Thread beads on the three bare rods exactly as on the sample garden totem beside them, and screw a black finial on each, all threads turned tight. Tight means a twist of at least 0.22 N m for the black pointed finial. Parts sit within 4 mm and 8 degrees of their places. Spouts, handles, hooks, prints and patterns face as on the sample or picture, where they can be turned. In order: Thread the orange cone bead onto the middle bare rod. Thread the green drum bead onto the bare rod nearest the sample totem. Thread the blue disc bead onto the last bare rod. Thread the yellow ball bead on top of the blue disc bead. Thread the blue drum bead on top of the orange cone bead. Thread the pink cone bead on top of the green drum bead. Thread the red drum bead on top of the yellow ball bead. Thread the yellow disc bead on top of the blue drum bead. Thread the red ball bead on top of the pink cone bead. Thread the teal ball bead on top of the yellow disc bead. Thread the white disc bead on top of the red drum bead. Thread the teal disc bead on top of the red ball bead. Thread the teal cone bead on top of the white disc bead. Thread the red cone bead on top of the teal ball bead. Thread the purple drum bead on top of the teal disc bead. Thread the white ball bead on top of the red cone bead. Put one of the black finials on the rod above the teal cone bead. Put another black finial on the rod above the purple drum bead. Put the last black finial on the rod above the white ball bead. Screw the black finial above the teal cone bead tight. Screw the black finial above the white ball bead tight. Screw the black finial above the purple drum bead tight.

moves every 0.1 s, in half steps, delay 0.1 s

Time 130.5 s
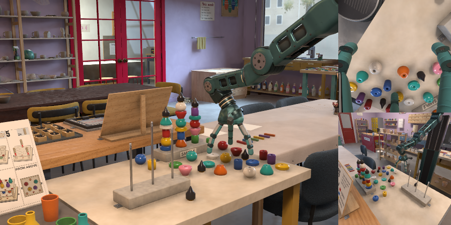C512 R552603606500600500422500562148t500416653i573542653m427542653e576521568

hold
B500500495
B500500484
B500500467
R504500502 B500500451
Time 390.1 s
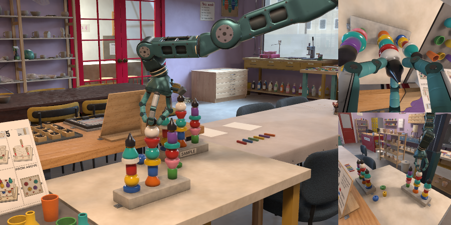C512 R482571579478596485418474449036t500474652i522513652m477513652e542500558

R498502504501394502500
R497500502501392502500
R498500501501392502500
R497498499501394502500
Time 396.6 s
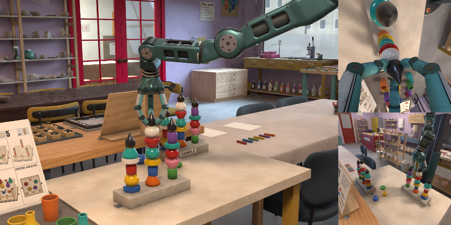C512 R482572580499596474500474404027t500478651i519511652m481511652e545507557

R504498495499608498500t500526485i467481475m532481475
R504498495499606498500t500525486i468481476m532482477
R501498495499606498500t500522489i472483481m528484481
R501498495500608500500
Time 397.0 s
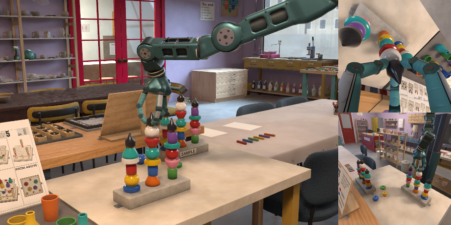C512 R482572580481597482431474433027t500478651i519511652m481511652e543502557

R501498495500608500500
R501498495498600501500
R501498497498562501500t500521490i474484483m526485483
R501498497498522501500t500522489i472483481m528484481
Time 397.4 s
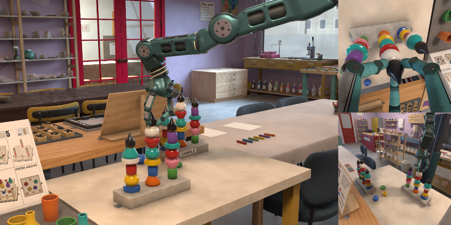C512 R482572580474597500403474501027t500478651i519511652m481511652e541497558

Rt500525486i469481477m531482477
R502498499500500500500t500522489i472483481m528484481
Rt500525486i469481477m531482477
Rt500528484i466480473m534480474
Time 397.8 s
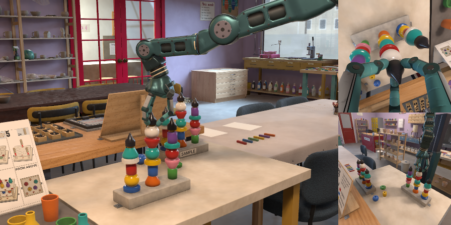C512 R482572580474597503404474511027t500478651i519511652m481511652e541497559

R502498499500498500500t500523488i471483480m528483480
R502498499500492500500t500508497i489494495m511494495
R500498500500484500500t500499500i501500500m499500500
R500498500498478501500t500498500e503502498
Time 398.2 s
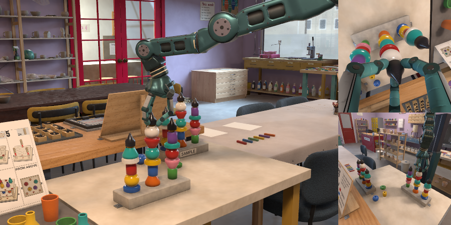C512 R482572580475597502404475509027t500478651i519511652m481511652e541495559

R500498500499470503500t500498500i501501500m499501500
R499500503501442502500t500498500i501501500m499501500
R498500504501410502500t500497500i503502500m498501500
R498500504500396500500m498501499
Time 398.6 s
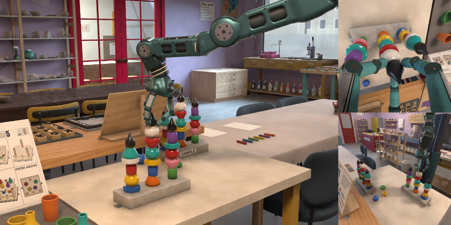C512 R482571579474596495405474483033t500475652i521512652m478513653e542499558

R498500504502394499500
R498500504502394499500t500499500i502501500m498501500
R498500501501394502500
R498500501499394503500t500499501
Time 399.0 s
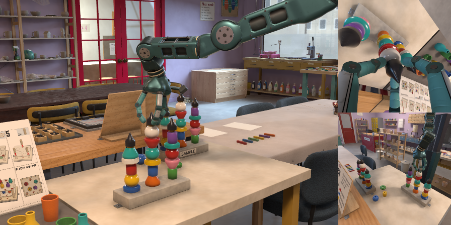C512 R482571580485597478444474421038t500473652i524514652m476514652e543502557

R498500501500392500500t500499501
R496500500500392500500
R496502498500394500500t500499500
R497500499501394502500i501500500
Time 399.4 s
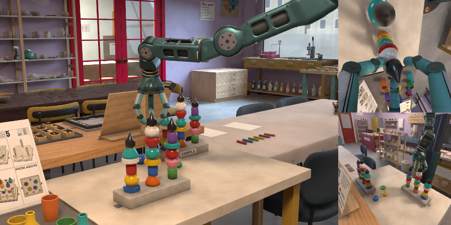C512 R482571580505596474517473405040t500471653i525514652m475514652e544506557

R497498499501402502500
R498500501501438502500
hold
hold
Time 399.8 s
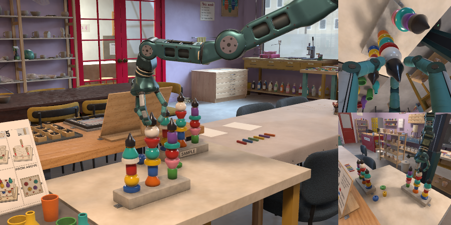C512 R482571580519597483572474435041t500471652i525515652m475514652e546508557

R500500500500500500500
hold
Rt500503500i498499500m502499500
R501498502500508500500t500508500i493496500m507496500
R501498502500516500500t500512500i490494500m510494500
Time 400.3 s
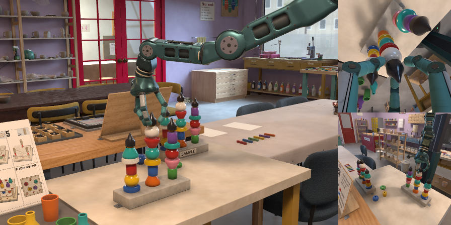C512 R482572580519597483573474437041t500471652i525515652m475514652e546508557

R501500502500518500500t500512500i489494500m510494500
R502502499500524500500t500506497i493496496m507496496
R504502500499556498500t500517490i478487486m522488486
R506504499499588498500t500528481i466480472m534480472
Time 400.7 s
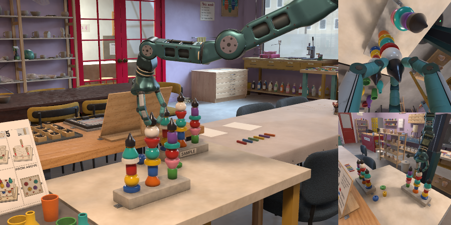C512 R482571580516597481563475427029t500477654i520512654m480511654e546508557

R506500499499604498500t500531480i464479470m536479470
R506498499500608500500t500530482i464479472m535480472
R506498499500608500500i465480472
R505498497499608498500t500529483
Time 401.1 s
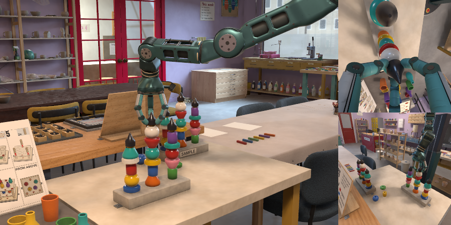C512 R482572580500596474500474404027t500478651i519511652m481511652e545507557

R504498495499608498500
R504498495499608498500
R504498495500606500500
R503498494500608500500
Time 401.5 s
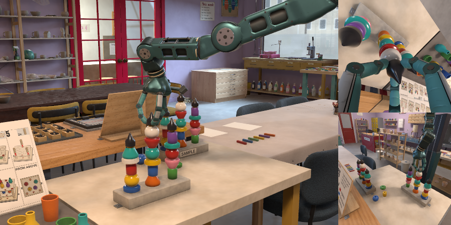C512 R482572580482597482431474433027t500478651i519511652m481511652e543501558

R501498495498608501500e489464509
R501498495498600501500
R501498497498564501500
R501498497
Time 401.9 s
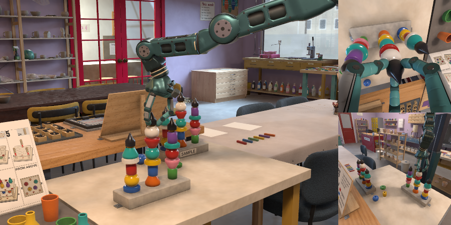C512 R482572580474597500403474500027t500478651i519511652m481511652e541496558

hold
hold
R502498499500494500500t500522488i472484481m528483480
R502498499500486500500t500508497i489494495m511494495
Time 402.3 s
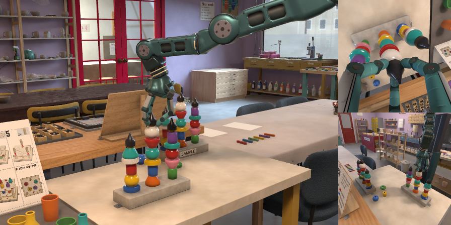C512 R482572580474597502404474509027t500478651i519511652m481511652e541497559

R500498500498482501500t500499500i500500501m500500501
R500498500498472501500t500499500i501500500m499500500
R500498500501442502500t500499500i501501500m499501500e502518496
R498500504501410502500t500498500i501501499m499501499e509534492
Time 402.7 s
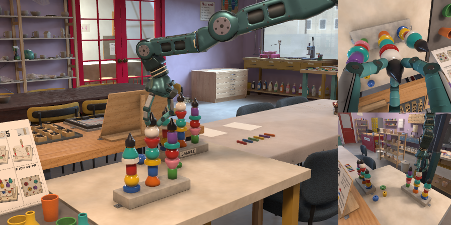C512 R483572580474597498403474496031t500476652i520512653m479512653e541494559

R498502504500396500500t500496499i503502499m498501499
R496500505500394500500
R496500505501392502500t500498500i502501500
R498500504501392502500i502501501m498501500
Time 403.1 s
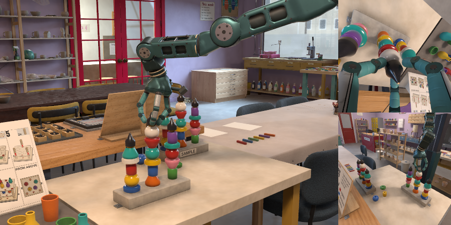C512 R482571579481596481430474434036t500473651i523513652m477513652e542499558

R498500501501394502500
R497500502501394502500t500499501
R496500500500394500500i501501500
R497500499500394500500
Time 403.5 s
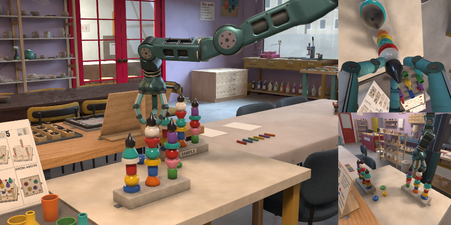C512 R482571580499596473498473404040t500472652i524514652m475514652e544505557

R497500499501394502500
R497502499501402502500
R498498501501438502500
R501500502500476500500
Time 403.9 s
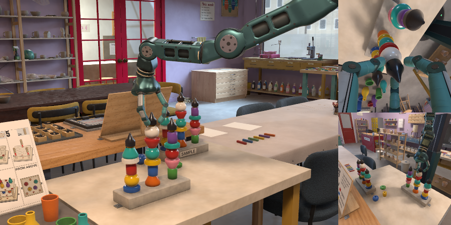C512 R482572580518597481566474429041t500471652i525514652m475514652e545507557

hold
hold
R502500499500510500500t500502500i498499500m501499500
R502500499500516500500t500508500i493496500m506496500
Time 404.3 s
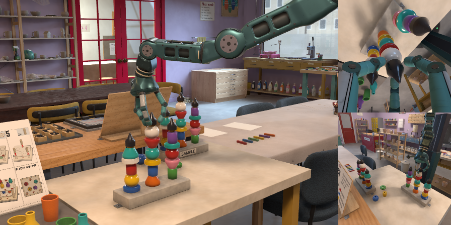C512 R482572580520597483573474437041t500471652i525515652m475514652e546507557

R502500499500518500500t500512500i490494500m509495500
R500500500500526500500t500512500i490494500m509495500
R503500501500556500500t500506497i494496497m505497498
R506500499499588498500t500517490i478487486m520488487
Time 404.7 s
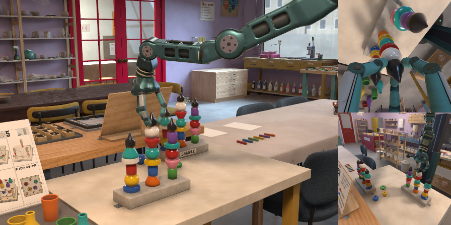C512 R482571580517597480563474427030t500477654i521512654m480512653e546507557

R508502498499604498500t500528482i465480472m533481474
R505500497500608500500t500532480i463479469m536479470
R505498497499610498500t500530482i463479470m536479471
R503496494499610498500t500527484i464479471m538478470
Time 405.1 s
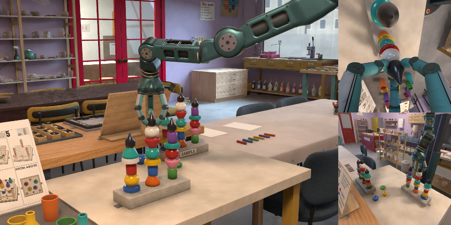C512 R482572580500596474501474404027t500480651i519511652m480512652e545506557

R503496494501612497500
R500496493499612498500
R500496493499612498500
R500496491498612501500
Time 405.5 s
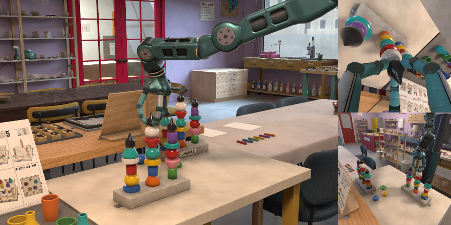C512 R483572580482597482432474431026t500481650i520511652m480511652e543501558

R493494492501614502500t500522488i464480473m539479470
R494496494497606499500t500524487i463480472m540478467
R492496498498568501500t500521488i463481473m539479469
R493496504499530503500i465482473m541478468
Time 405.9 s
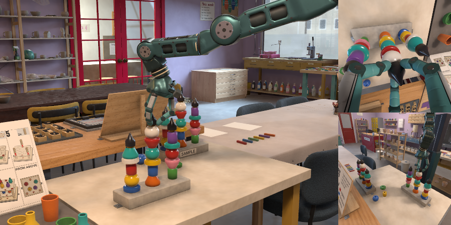C512 R484572579475597499403475498025t500484649i517510651m477513653e541496558

R492496507i465483474m542478468
Rt500520489i468485476m544477467
R494496513t500515492i475489483m536481478
R494496513499498503500t500505498i491496496m514493495
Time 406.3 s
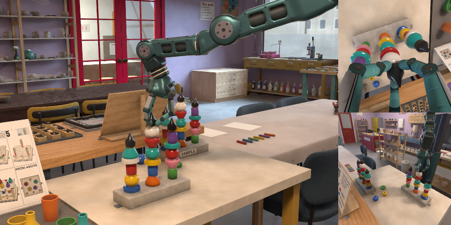C512 R483572578475597502404475508025t500484649i515508650m475515653e541497558

R494496513501490502500t500499500i500500501m500500501
R494496513501484502500t500499500i501500500m499500500
R492496514499476503500t500498499i501500499m499501499
R494498513499448503500t500499499i500500498m498501499
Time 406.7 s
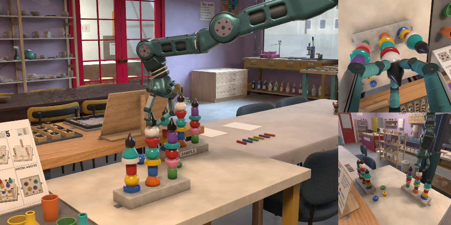C512 R483572578475597500403475501029t500482650i517510651m473515654e541496558

R493498508499418503500t500495500i504503499m495503500
R494498506501404502500t500486502i511506500m493504500
R496498505501400502500t500484503i514508501m496502500
R497500502500400500500i510506501m499501499
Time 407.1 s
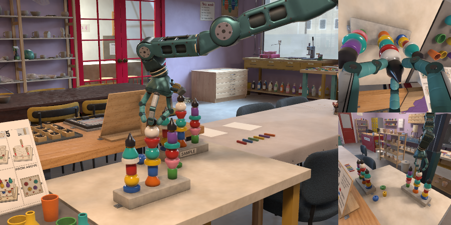C512 R482571580477596487416474453041t500474650i523513651m470518653e542499558

R497500502500402500500t500496501i504502501
R497500502501402502500
R497498502501408502500
R498484501500442500500
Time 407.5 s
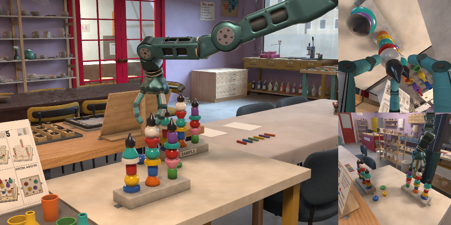C512 R482571580492596475470473409057t500463652i532519652m469518653e543503557

R500464500
R500446500501498502500
R502436499
R502444499
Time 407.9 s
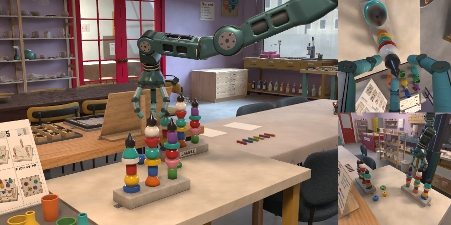C512 R482564580498596474494474404056t500463652i532518652m469518653e545505557

R500458500
R501478502499500498500
hold
R500500500
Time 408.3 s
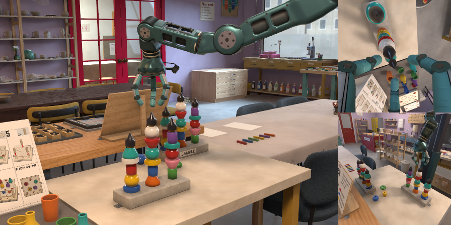C512 R482555580498597474494474404056t500463652i532518652m469518653e544504557

hold
hold
hold
B497500500
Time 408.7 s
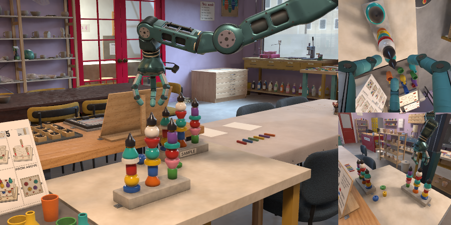C512 R482555580499596474494474404056t500463652i532518652m469518653e544504557

B489500500
B482500500
B483500500
hold
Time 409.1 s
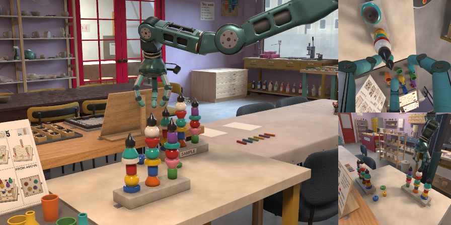C512 R484556576499596473494473404056t500463652i532518652m469518653e546504554

hold
hold
hold
hold
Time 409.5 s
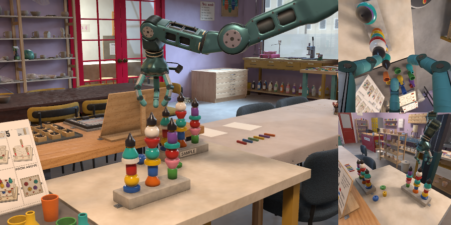C512 R485555575499596474494474404056t500463652i532518652m469518653e547504552

hold
hold
hold
hold
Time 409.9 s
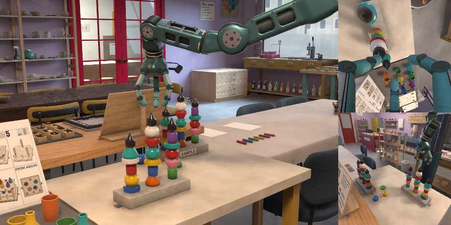C512 R485555574498597474494474404056t500463652i532518652m469518653e547504552

hold
R500492516500492500500t500504500i496498500m503498500
R505482529500482500500t500508498i490494497m510494497
R518484556500472500500t500502500i499499500m502499500
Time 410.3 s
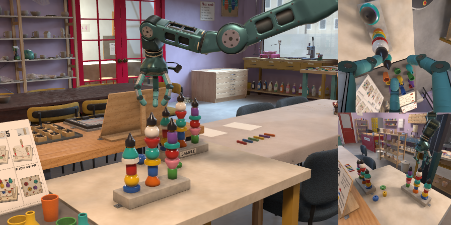C512 R485554577500596474498474404053t500466652i530517652m470517652e547504552

R533496578500466500500t500505499i494496498m507496498
R539516581500464500500t500499501i502501501m498501501
R541536568500462500500i501501501m498501501
R537558541500462500500t500498501
